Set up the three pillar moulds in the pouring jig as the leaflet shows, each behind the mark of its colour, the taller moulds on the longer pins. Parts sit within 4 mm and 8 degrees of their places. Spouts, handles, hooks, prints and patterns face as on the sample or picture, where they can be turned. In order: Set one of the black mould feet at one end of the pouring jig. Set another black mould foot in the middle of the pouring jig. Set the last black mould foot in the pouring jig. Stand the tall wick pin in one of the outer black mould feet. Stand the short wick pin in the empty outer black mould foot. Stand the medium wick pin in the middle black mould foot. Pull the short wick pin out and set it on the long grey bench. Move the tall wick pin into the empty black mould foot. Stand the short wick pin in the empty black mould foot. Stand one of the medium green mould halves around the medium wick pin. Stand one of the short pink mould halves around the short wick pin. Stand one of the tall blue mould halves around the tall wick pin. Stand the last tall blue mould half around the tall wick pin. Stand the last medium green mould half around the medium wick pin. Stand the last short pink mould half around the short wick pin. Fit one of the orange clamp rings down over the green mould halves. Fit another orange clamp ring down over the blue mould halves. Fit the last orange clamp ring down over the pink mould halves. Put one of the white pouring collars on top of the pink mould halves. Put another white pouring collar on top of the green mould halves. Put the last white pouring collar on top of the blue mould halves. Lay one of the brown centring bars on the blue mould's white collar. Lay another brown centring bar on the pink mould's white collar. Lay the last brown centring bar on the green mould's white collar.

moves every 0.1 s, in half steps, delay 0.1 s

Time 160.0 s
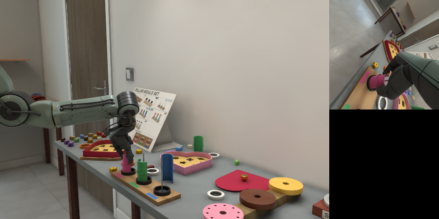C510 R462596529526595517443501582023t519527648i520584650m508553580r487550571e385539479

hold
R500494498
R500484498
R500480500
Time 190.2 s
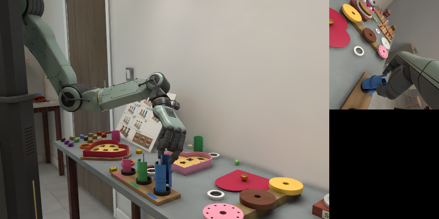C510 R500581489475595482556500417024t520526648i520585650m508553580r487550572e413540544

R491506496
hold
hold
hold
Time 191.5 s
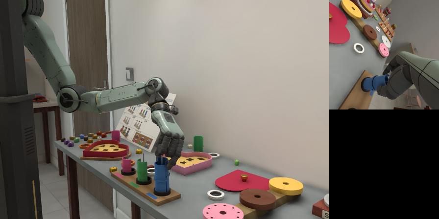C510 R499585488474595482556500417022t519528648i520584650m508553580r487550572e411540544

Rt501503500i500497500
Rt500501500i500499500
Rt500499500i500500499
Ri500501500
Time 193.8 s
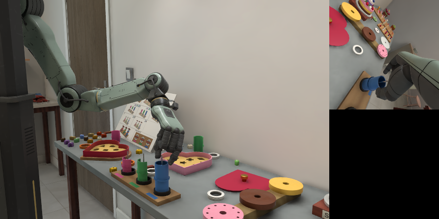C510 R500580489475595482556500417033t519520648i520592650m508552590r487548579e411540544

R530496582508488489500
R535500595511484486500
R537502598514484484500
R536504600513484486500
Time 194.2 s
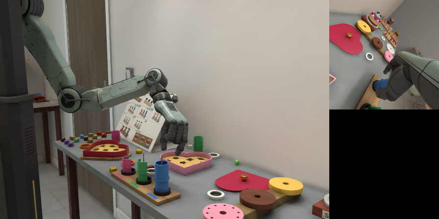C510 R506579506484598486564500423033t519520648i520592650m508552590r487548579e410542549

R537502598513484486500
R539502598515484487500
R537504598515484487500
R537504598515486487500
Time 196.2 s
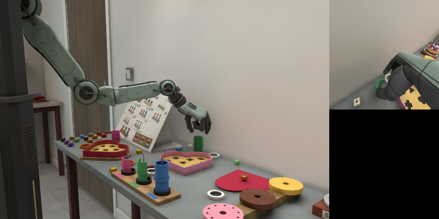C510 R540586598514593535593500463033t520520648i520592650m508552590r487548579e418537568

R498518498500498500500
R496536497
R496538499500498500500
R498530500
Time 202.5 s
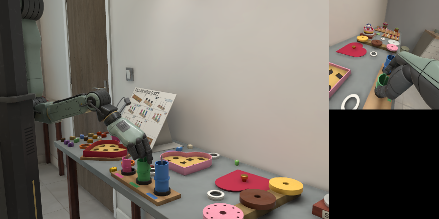C510 R481589509533591524559500419023t519527648i520585650m508553580r487550571e366552556

R500510500
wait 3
Rt500502500i500498500
Rt500501500i500499500
Rt500499500i500501500
hold
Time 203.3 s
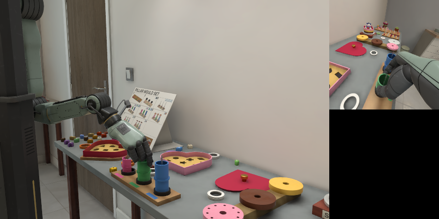C510 R481591509533591524559500419025t519526648i519586650m508553580r487550571e366552557

Rt500499500i500501500
Rt500498500i500502500
Rt500496500i500504500
Rt500496500i500504500m500500501r500500501
Rt500496500i500503500m500499505r500499504
Ri500502500m500500507r500499506
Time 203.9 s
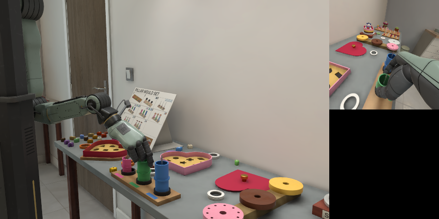C510 R481591509533591524559500419030t519522648i519590650m508553580r487550571e366552557

Rm500500507r500499506
Rr500499505
Rm499500503
hold
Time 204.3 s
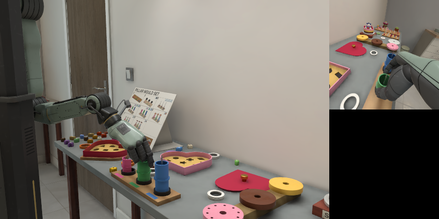C510 R481591509533591524559500419033t519520648i519592650m508553588r487549578e366552557

hold
R500482500
R501464506500498500500
R500456527500494502500
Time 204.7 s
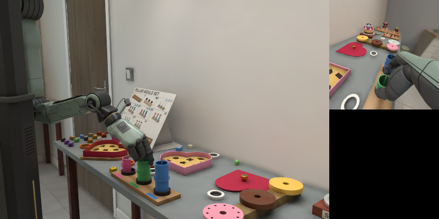C510 R481588509533591524559500419033t519520648i520592650m508552589r487548579e366552556

R501458551497490504500
R504468577497486504500
R504478595497482504500
R505486603497480504500
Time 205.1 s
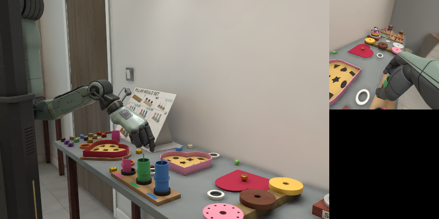C510 R482580522529593525565500424033t519520648i520592650m508552589r487548579e365552557

R504490605499480504500
R502492605499482504500
R498494604497482504500
R490496604498480502500
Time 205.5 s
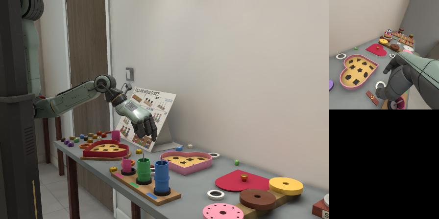C510 R481578546523594525575500434033t519520648i520592650m508552589r487548579e362552557

R484498603500480502500
R479500602499480504500
R475502601497482504500
R468506602498482502500
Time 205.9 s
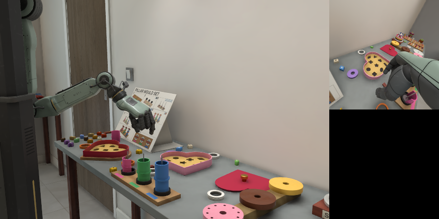C510 R477578569517595526584500446033t519520648i520592650m508552589r487548579e359552556

R464506601499480504500
R461506598499480504500
R459508596498480502500
R457510595498480502500
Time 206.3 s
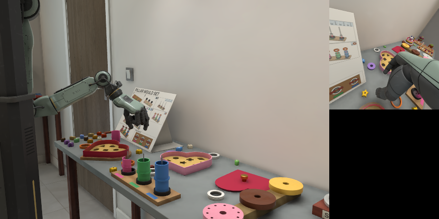C510 R468579591512596525591499458033t519520648i520592650m508552589r487548579e357552554

R453510594497482504500
R452510592497482504500
R450512592497480504500
R450512592497480504500
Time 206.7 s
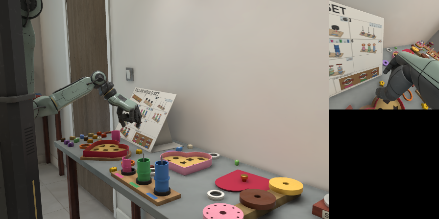C510 R457581611508597523596499471033t519520648i520592650m508552589r487548579e358552552

R450512594498480502500
R450512594498480502500
R450512592497482504500
R451510588497482504500
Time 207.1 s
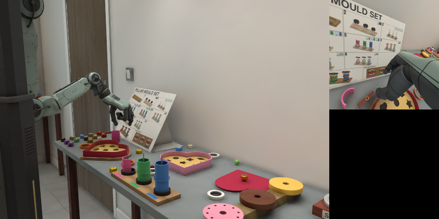C510 R445584631504598520599499485033t519520648i520592650m508552589r487548579e362552553

R454512582498482502500
R463514568498486502500
R474518548498490502500
R486526528500492502500
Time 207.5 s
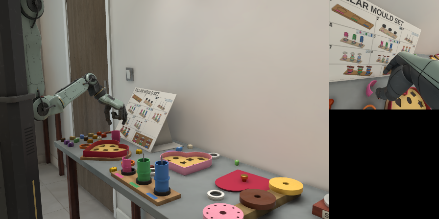C510 R435586648501598517600499497033t519520648i520592650m508552589r487548579e366552559

R496532511
R500520502
R500506500
R500500500500498500500
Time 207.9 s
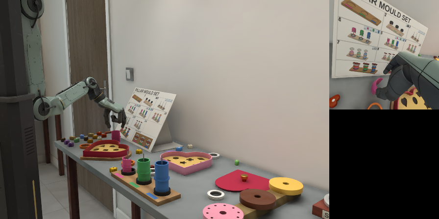C510 R434591650500599517600500499033t519520648i520592650m508552589r487548579e366552560

hold
hold
R498520500
R498536500502498500500
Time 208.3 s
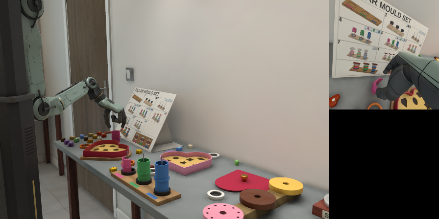C510 R434592650500599517600500500033t519520648i520592650m508552589r487548579e366552560

R498538500
R500530500
R500516500
hold
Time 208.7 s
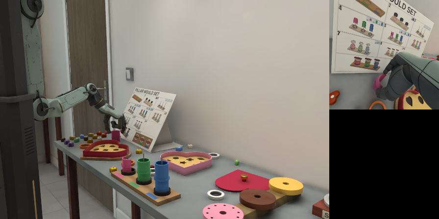C510 R434600650500598518600500501033t519520648i520592650m508552589r487548579e365552559

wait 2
Rt500503500i500497500
Rt500507500i500494500
Rt500510500i500490500
Rt500502500i500498500
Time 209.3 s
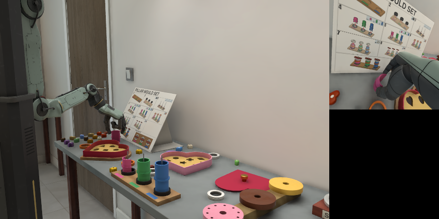C510 R434600650500598518600500501027t519524648i520589650m508552589r487548579e365552558

Rt500503499i500496499m500500497r500501497
Rt501503499m501500496r500500496
Rt501505499i501495499
Ri500496500m500500496r500500497
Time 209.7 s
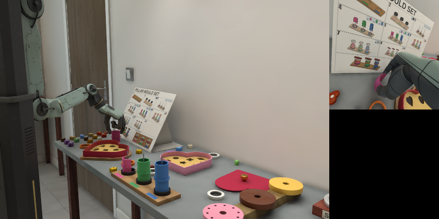C510 R434600650500598518600500501024t519527648i520586649m508552586r487549576e365552558

Rt500504500m500500496r500500497
Rm500500496r500501497
hold
R500492500
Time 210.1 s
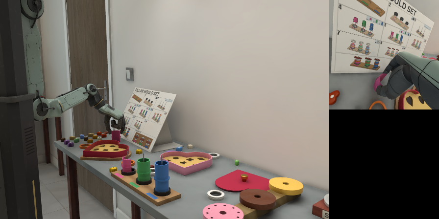C510 R434600650500598518600500501023t519527648i520586650m508552582r487549573e365552558

R500480500t500505499i501495499m500501499r500501498
R500462500
R500444500
R500436502
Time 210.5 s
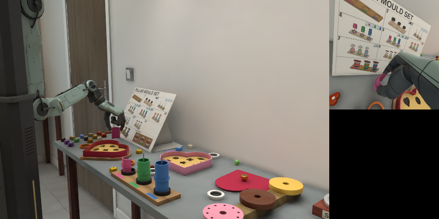C510 R434593650500598518600500501023t519527648i520585650m508553580r487550571e366552559

R500436502
R500446500
R500462500
R500478500
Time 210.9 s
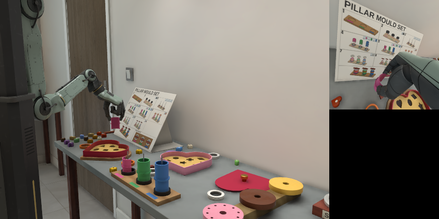C510 R434580650500598518600500501023t519527648i520585650m508553580r487550571e367552562

R500490500
hold
hold
B498500497
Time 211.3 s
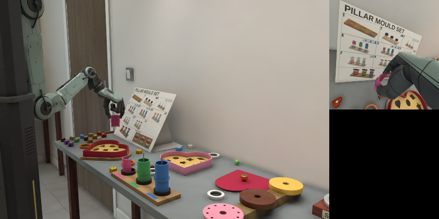C510 R434578650500598518600500501023t519527648i520585650m508553580r487550571e367552563

B493500489
B485500477
R501498496 B477501465
R501498494 B471501455
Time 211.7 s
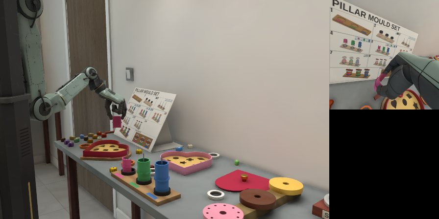C510 R438579643501598517600500496023t519527648i520585650m508553580r487550571e368552559

R501498494 B466502449
B463502444
B462502443
B462502443
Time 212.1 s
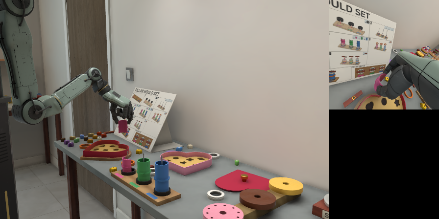C510 R450579613503598518598500480023t519527648i520585650m508553580r487550571e366552544

B464502445
B467502450
B472501458
B478501469
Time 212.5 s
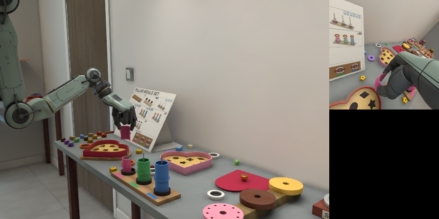C510 R456578582506598517593500464023t519527648i520585650m508553580r487550571e362552527

B486501479
B494500490
R501502504
hold
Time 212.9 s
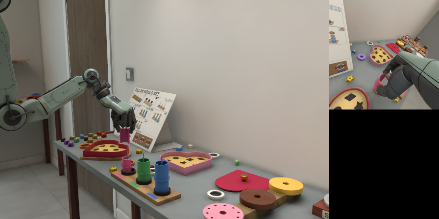C510 R456578572507598517591500459023t519527648i520585650m508553580r487550571e360552521

R500500502
hold
hold
hold
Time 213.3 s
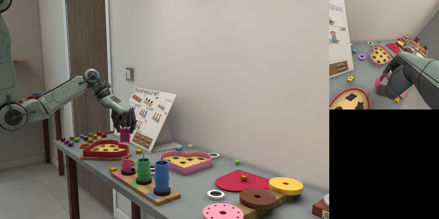C510 R456578572507598516591500459023t519527648i520585650m508553580r487550571e360552521

hold
R506504483500506500500
R509508459500516500500
R514514433502524498500
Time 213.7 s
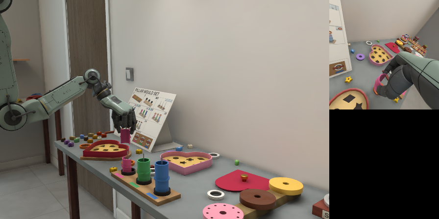C510 R457579570508598516590500456023t519527648i520585650m508553580r487550571e360552521

R522518417502532498500
R523520409502536498500
R523520409500536498500
R519520418500538498500
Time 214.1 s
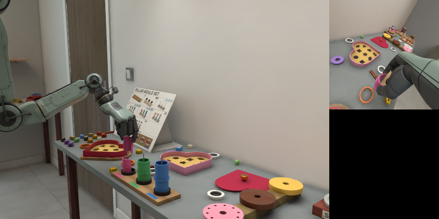C510 R462583551512598516576501435023t519527648i520585650m508553580r487550571e357552518

R517518430500536498500
R515520440498526498500
R513522448498514498500
R509524467
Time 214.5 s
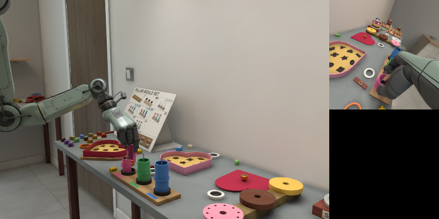C510 R467588536517598513560501420023t519527648i520585650m508553580r487550571e358552518

R503522484498502500500
R501514496
hold
hold
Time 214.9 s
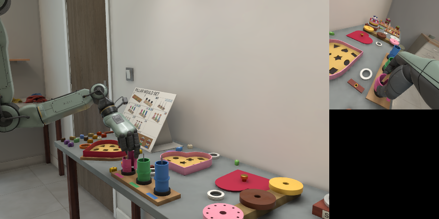C510 R468592532517598513559500419023t519527648i520585650m508553580r487550571e357552518

hold
R493500496
R488502491
R488504491
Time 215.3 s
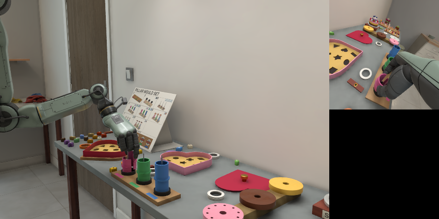C510 R467592532517598512559500419023t519527648i520585650m508553580r487550571e356552517

R491504494
R495502497500502500500
hold
hold
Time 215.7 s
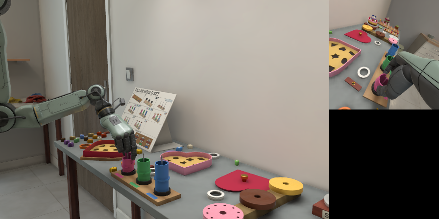C510 R465592531517598512558500419023t519527648i520585650m508553580r487550571e354552517

R500508500
R500516500
R500518500
R500516500
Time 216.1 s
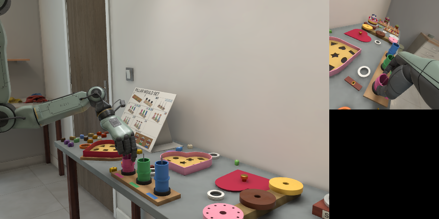C510 R465595531517598512558500419023t519527648i520585650m508553580r487550571e354552517

hold
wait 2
R500500500
Rt500504500i500496500
Rt500501500i500499500
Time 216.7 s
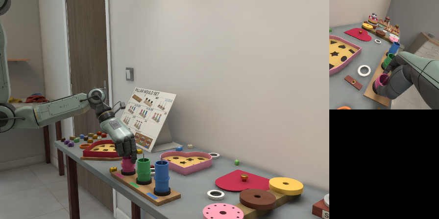C510 R465596531517598512558500419023t519527648i520585650m508553580r487550571e354552516

Rt500499500i500501500
hold
Rt500499500i500501500
Rt500499500i500501500
Rt500497500i500503500
Rt500496500i500504500
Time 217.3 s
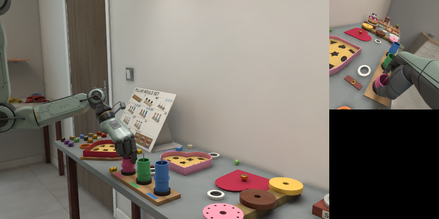C510 R465596531517598512558500419026t519525649i520587650m508553580r487550571e354552516

Rt500496500i500504500m500499504r500499504
Rm500499506r500499506
Rt501498500m500500507r500499506
Rm500500505r500499505
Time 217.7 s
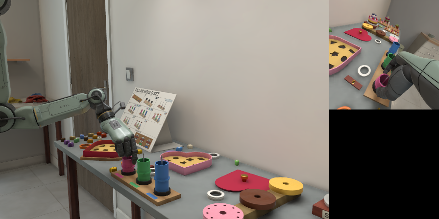C510 R465596531517598512558500419031t519521648i520591650m508552584r487549574e354552516

hold
Rm500500502r500500502
hold
hold
R500488500
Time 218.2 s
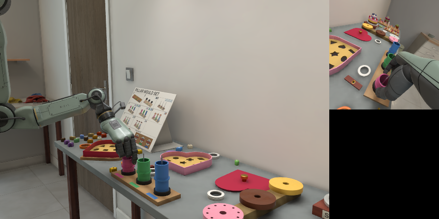C510 R465596531517598512558500419033t520520648i520592650m508553589r487548579e354552516

R500476500
R500466500
R500464500
R500468500
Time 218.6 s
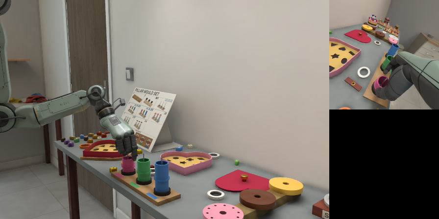C510 R465592531518598512558500419033t520520648i520592650m508553589r487549579e354552517

R500476500
hold
hold
R500500500
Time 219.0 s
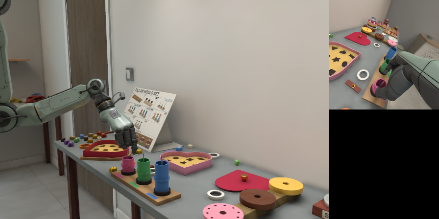C510 R465586531517598512558500419033t520520648i520592650m508553589r487549579e355552517

hold
Ri500501500
Rt500496501i501506501m499500505
Rt499486502i504513502m498502524
Rt500478501i505524501m498526549
Rt500476499i507523499m499564553
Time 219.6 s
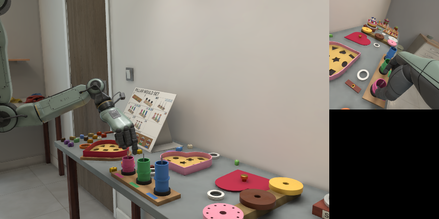C510 R465586531517598512558500419040t519515650i521598651m507552597r487549579e355552517

Rt500479497i504519497m501562535
Ri506510498m502546512
Rm502521501
hold
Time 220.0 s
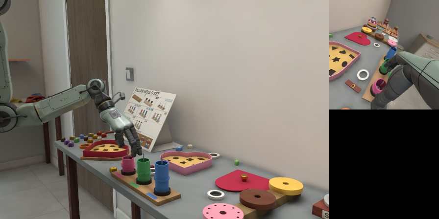C510 R465586531517598512558500419112t519489648i528624649m507616650r487549579e355552517

Rm500505499
R500496500t500506501i500496500m500499499
R500484502t500510501i500493500m500495499
R499472506500498500500t500512501i500491500m500492500
